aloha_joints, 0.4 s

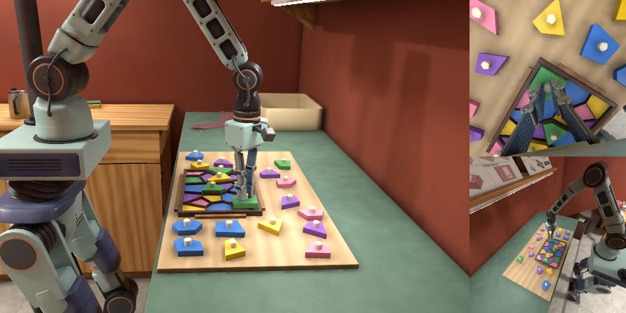R joints 8 33 -1 113 1 34 33, 473 -69 63, 0 0 -100, -68 -73 0, 14. Torso joints 418. Base. Camera 386 -1007 477, 6 94 -32, 100 -6 2
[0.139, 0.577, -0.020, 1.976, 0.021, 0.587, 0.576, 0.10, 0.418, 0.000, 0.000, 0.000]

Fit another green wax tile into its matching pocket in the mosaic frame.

[0.137, 0.603, -0.020, 1.974, 0.022, 0.563, 0.576, 0.17, 0.418, 0.000, 0.000, 0.000]
